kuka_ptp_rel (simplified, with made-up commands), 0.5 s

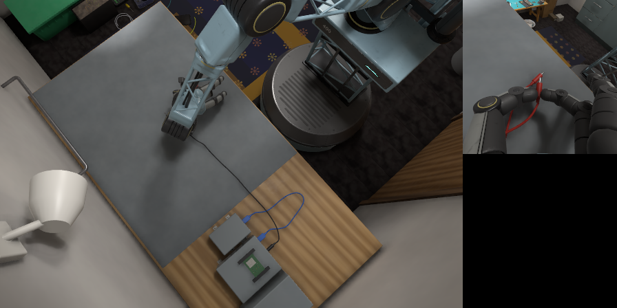R joints 15 57 6 93 140 -72 56, 599 -261 41, -58 -45 -68, -72 67 16, 3, tips 0 -16 159, 30 98 175, 0 11 161, -30 101 173. Torso joints 474. Camera 831 187 1207, -13 -14 -98, -74 67 0

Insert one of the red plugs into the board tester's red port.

PTP_REL {A1 -10.61, A2 -4.05, A3 2.59, A4 7.69, A5 -8.79, A6 1.22, A7 1.15}
GRIP(0.0)
SET_thumb({thumb_x 0.0, thumb_y -6.3, thumb_z 4.3})
SET_index({index_x 0.0, index_y -1.5, index_z 1.1})
SET_middle({middle_x 0.0, middle_y 8.5, middle_z 7.8})
SET_ring({ring_x 0.0, ring_y -4.9, ring_z 2.7})
